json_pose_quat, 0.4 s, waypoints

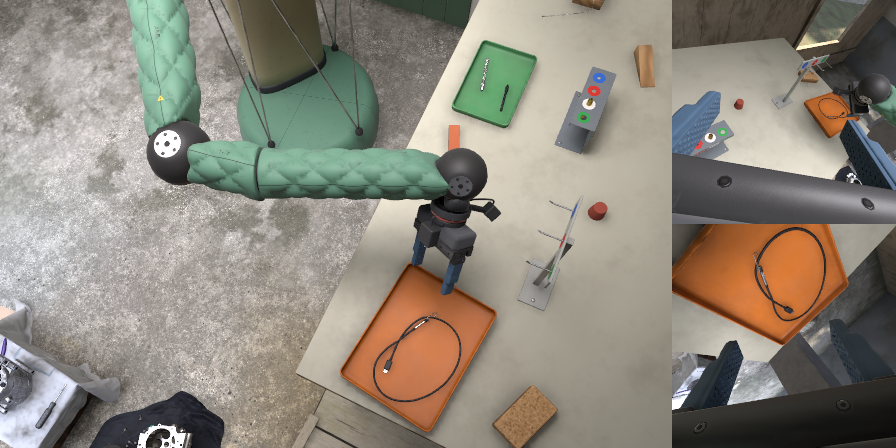R 969 -87 165, 42 -44 -79, 91 13 40, 80. L 641 367 437, 88 -27 -38, -19 -96 23, 110. Camera 1214 -307 1230, -36 9 -93, 45 89 -9
{"right": {"position": [0.969, -0.087, 0.165], "rotation": [0.320, 0.659, 0.681, -0.015], "gripper": 0.080}, "left": {"position": [0.641, 0.367, 0.437], "rotation": [0.149, 0.831, -0.020, 0.536], "gripper": 0.110}}

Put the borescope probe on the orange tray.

{"right": {"position": [0.960, -0.076, 0.191], "rotation": [0.319, 0.659, 0.681, -0.016]}, "left": {"rotation": [0.148, 0.831, -0.020, 0.536]}}
